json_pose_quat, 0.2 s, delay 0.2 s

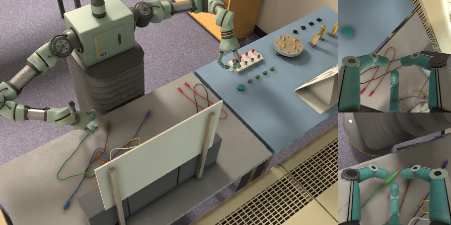R 269 -224 887, -18 55 -82, 70 66 29, 27, tips 0 -22 132, 18 11 132, -18 11 133. L 491 448 1089, 55 -8 -83, 82 -12 56, 26, tips 0 21 133, 18 -10 133, -18 -11 133. Base. Camera 1300 -538 2317, -49 37 -79, 57 82 3
{"right": {"position": [0.269, -0.224, 0.887], "rotation": [0.191, -0.341, -0.890, -0.235], "gripper": 0.027, "thumb": [0.000, -0.022, 0.132], "index": [0.018, 0.011, 0.132], "middle": [-0.018, 0.011, 0.133]}, "left": {"position": [0.491, 0.448, 1.089], "rotation": [0.222, 0.724, 0.625, 0.190], "gripper": 0.026, "thumb": [0.000, 0.021, 0.133], "index": [0.018, -0.010, 0.133], "middle": [-0.018, -0.011, 0.133]}, "base": [0.000, 0.000, 0.000]}

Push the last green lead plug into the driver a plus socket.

{"right": {"position": [0.281, -0.218, 0.875], "rotation": [0.190, -0.342, -0.890, -0.235], "gripper": 0.028, "index": [0.019, 0.010, 0.132]}, "left": {"position": [0.491, 0.447, 1.089], "thumb": [0.000, 0.021, 0.132]}}
